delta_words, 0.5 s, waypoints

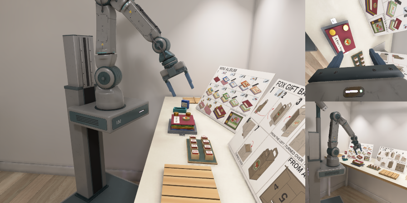R 136 185 900, 43 89 -16, 85 -46 -26, 80. Base. Camera 370, 0 26 97, 100 0 0

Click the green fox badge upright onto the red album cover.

done
